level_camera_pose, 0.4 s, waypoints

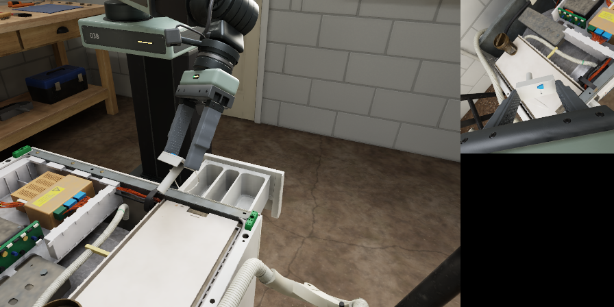R -73 285 455, -31 79 -53, -57 29 77, 69. Camera 426, 1 52 85, 100 -2 0
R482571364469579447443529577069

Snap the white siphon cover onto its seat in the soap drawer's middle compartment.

R485580374488592462476535591059
